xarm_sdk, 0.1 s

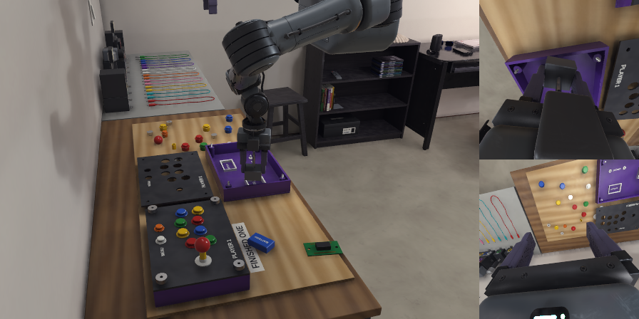R 305 -421 491, 0 0 -100, 0 100 0, 94. L 283 87 103, 1 0 -100, 94 -34 0, 50. Base. Camera 597 1168 720, -22 -86 -46, -97 25 0
right.set_servo_cartesian([305.4, -420.9, 490.5, -179.9, 0.0, -180.0])
right.set_gripper_position(850)
left.set_servo_cartesian([283.3, 86.8, 102.6, 179.7, -0.2, 70.3])
left.set_gripper_position(448)
base.move(0.0, 0.0, 0.0)

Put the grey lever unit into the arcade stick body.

right.set_servo_cartesian([305.3, -420.7, 490.4, -180.0, 0.0, -180.0])
left.set_servo_cartesian([268.9, 54.4, 82.6, 179.8, 0.3, 86.3])
left.set_gripper_position(394)
base.move(-0.1, 0.2, 0.0)
